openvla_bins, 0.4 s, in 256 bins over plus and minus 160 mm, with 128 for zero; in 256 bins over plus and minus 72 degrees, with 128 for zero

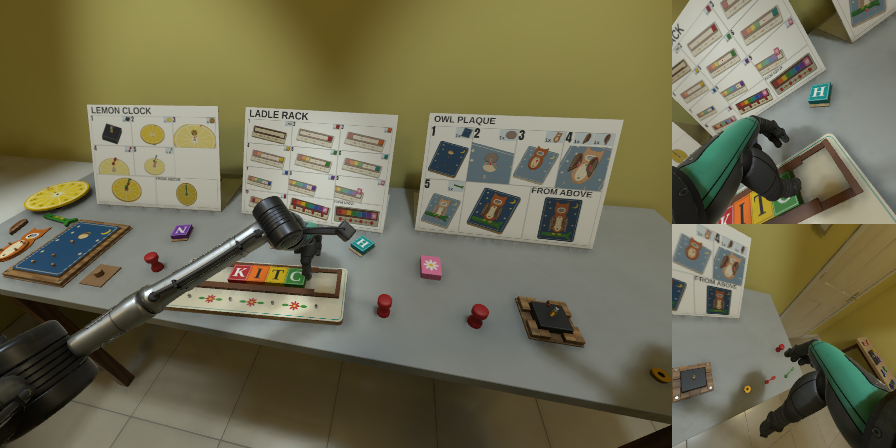R 480 47 275, 2 78 63, 84 -35 41, 96, tips 15 -12 123, 21 106 124, 4 106 125, -13 107 122, -28 104 102. L -56 85 616, 3 78 63, -11 63 -77, 57, tips 15 -11 124, 24 -83 126, 7 -82 125, -10 -40 66, -22 -39 59. Base. Head 11 32. Camera 494, -3 -77 -63

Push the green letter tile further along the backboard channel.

128 128 128 128 128 128 255 128 128 128 128 128 128 128 128 128 128 128 128 128 128 128 124 128 128 128 128 128 151 128 128 128 128 128 128 128 128 128 128 128 128 128 128 128 128 128 128 128 128
